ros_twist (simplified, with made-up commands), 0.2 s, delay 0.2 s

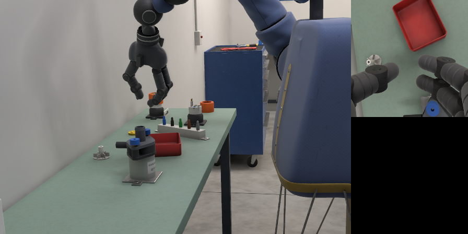R 544 89 200, 11 -40 -91, -90 34 -26, 24, tips 0 -26 174, 15 20 176, -15 20 176. Base. Camera 338 1512 435, 9 -98 -20, -100 -8 -4

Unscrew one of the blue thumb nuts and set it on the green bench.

twist: {linear: {x: -0.010, y: 0.125, z: -0.024}, angular: {x: 0.56, y: 0.05, z: -0.37}}
gripper: {position: 0.033}
thumb: {thumb_x: 0.000, thumb_y: 0.000, thumb_z: 0.000}
index: {index_x: 0.000, index_y: 0.000, index_z: 0.000}
middle: {middle_x: 0.000, middle_y: 0.000, middle_z: 0.000}
cmd_vel: {linear: {x: 0.000, y: 0.000}, angular: {z: 0.00}}
